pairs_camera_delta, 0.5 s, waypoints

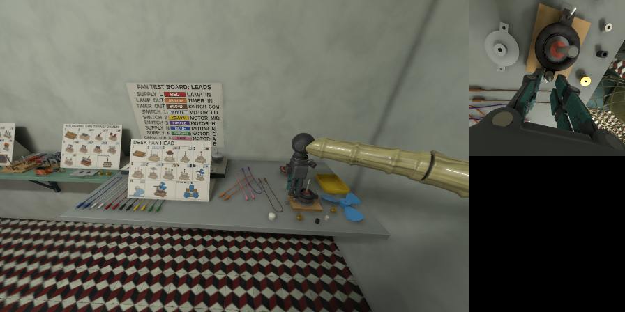R 275 156 729, 0 89 46, -7 45 -89, 26. Base. Camera 557, 0 -89 -46

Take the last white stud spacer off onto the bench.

position x=-1 y=+3 z=+1 rotation rx=+0.1 ry=+0.0 rz=+0.0 grip=-17 | base forward=+0 left=+0 turn_left=+0.0
